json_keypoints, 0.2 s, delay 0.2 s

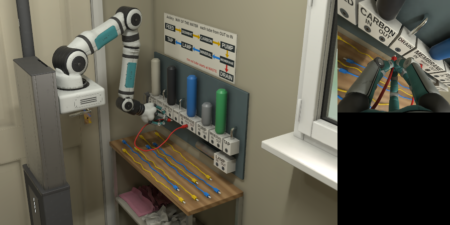R 556 67 1015, 87 -1 -50, -17 -95 -27, 3, tips 0 -7 144, 7 -1 143, 4 8 145, -6 11 146, -10 -7 146. Base. Camera -578 -1834 1956, 48 79 -38, 85 -52 -1
{"arm": {"points": [451.8, 69.0, 1075.4, 557.6, 78.3, 1018.3, 553.6, 56.3, 1012.1], "thumb": [0.0, -7.4, 144.2], "index": [7.1, -1.0, 142.9], "middle": [4.1, 8.2, 145.2], "ring": [-6.0, 10.8, 146.5], "little": [-9.9, -7.1, 146.2]}, "base": [0.0, 0.0, 0.000]}

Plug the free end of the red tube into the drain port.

{"arm": {"points": [466.4, 71.4, 1069.3, 577.0, 85.6, 1021.1, 570.4, 49.1, 1010.5], "thumb": [0.0, 10.8, 131.1], "index": [-17.0, 6.0, 122.9], "middle": [-11.9, -16.8, 121.1], "ring": [12.1, -16.3, 121.4], "little": [19.1, 6.9, 121.2]}, "base": [0.1, 0.0, 0.000]}
